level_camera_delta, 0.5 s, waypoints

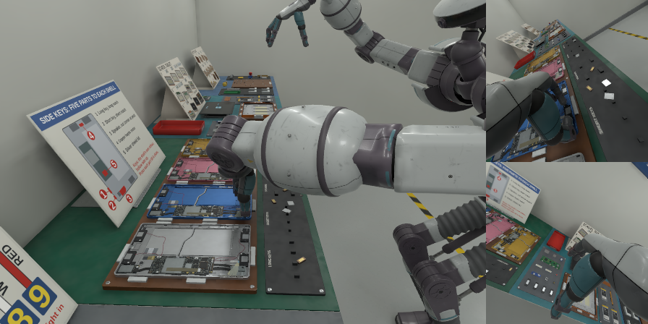R 181 84 1377, 0 100 0, -100 0 10, 119, tips 21 -14 152, 30 130 154, 6 130 155. L 1 436 699, 4 100 2, 6 2 -100, 17, tips 24 -32 133, 25 -83 136, 9 -55 81. Base. Camera 444, 0 41 91, 100 1 0

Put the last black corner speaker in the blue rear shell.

R500500500 L500504500500500500501t500501500i500499500m500500500 B500500500
